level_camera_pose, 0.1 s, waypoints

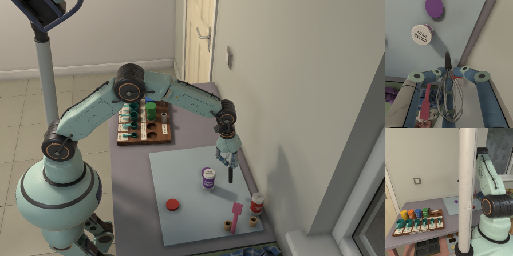R 194 1147 1063, 17 99 -3, 98 -17 -4, 16, tips 0 -15 147, 14 9 145, -15 8 147. Base. Camera 1344, 3 67 74, 100 -4 0
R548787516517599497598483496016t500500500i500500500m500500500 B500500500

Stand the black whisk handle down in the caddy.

R540786533515599498599485502002t499511495i493495497m512490493
